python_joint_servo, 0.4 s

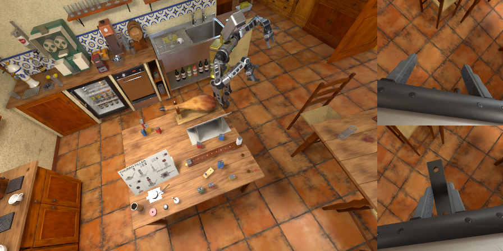R joints 72 64 -48 127 -104 96 48, 429 -247 333, 50 7 -87, 14 -99 0, 27. L joints 111 68 -82 123 -90 88 49, 427 251 382, 49 -8 -87, -13 -99 1, 85. Torso joints 484. Base. Camera 644 -1491 1421, -38 40 -83, 84 52 -14
right.servo_j([1.258, 1.119, -0.834, 2.223, -1.818, 1.677, 0.838])
right.gripper.move(0.027)
left.servo_j([1.934, 1.185, -1.432, 2.150, -1.579, 1.538, 0.848])
left.gripper.move(0.085)
torso.move(0.484)
base.move(0.000, 0.000, 0.000)

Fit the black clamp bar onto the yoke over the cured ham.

right.servo_j([1.256, 1.126, -0.831, 2.224, -1.814, 1.674, 0.834])
right.gripper.move(0.000)
left.servo_j([1.935, 1.178, -1.432, 2.148, -1.579, 1.540, 0.853])
base.move(-0.012, 0.000, 0.023)
